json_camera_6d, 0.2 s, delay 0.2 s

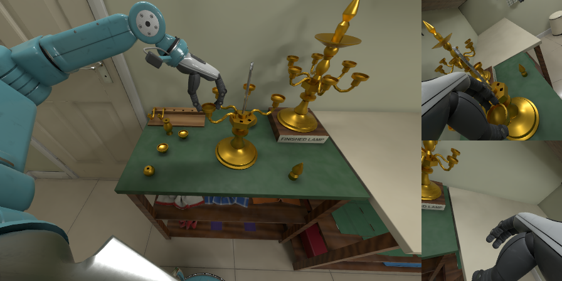R 452 62 209, -9 62 78, 76 -47 45, 52, tips 15 13 124, 24 80 125, 6 80 125. L -7 -101 444, 9 77 63, -97 22 -13, 36, tips 15 -21 124, 24 -72 125, 6 -72 125. Base. Camera 489, 0 -69 -72
{"right": {"position": [0.452, 0.062, 0.209], "rotation": [-0.644, -0.635, 0.426, 0.760, -0.467, 0.452], "gripper": 0.052, "thumb": [0.015, 0.013, 0.124], "index": [0.024, 0.080, 0.125], "middle": [0.006, 0.080, 0.125]}, "left": {"position": [-0.007, -0.101, 0.444], "rotation": [0.236, 0.596, -0.767, -0.968, 0.216, -0.131], "gripper": 0.036, "thumb": [0.015, -0.021, 0.124], "index": [0.024, -0.072, 0.125], "middle": [0.006, -0.072, 0.125]}, "base": [0.000, 0.000, 0.000]}

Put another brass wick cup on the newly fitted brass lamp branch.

{"right": {"position": [0.452, 0.063, 0.209], "rotation": [-0.644, -0.635, 0.426, 0.760, -0.467, 0.452], "gripper": 0.052, "thumb": [0.015, 0.013, 0.124], "index": [0.024, 0.081, 0.125], "middle": [0.006, 0.080, 0.125]}, "left": {"position": [-0.007, -0.101, 0.444], "rotation": [0.237, 0.596, -0.767, -0.968, 0.216, -0.131], "gripper": 0.041, "thumb": [0.015, -0.018, 0.125], "index": [0.024, -0.075, 0.126], "middle": [0.006, -0.075, 0.126]}, "base": [0.000, 0.000, 0.000]}
